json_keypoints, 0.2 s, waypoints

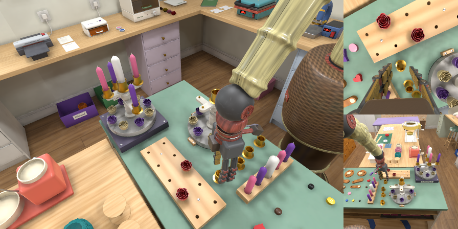R 448 463 65, 0 0 -100, 49 -87 -1, 54. Camera 468 812 639, 25 -67 -70, -96 -28 -7
{"arm": {"points": [447.8, 462.0, 185.3, 429.5, 494.7, 65.5, 465.6, 430.5, 65.1]}}

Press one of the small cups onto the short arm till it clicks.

{"arm": {"points": [449.8, 462.4, 165.1, 440.2, 479.4, 45.2, 458.6, 446.6, 45.0]}}
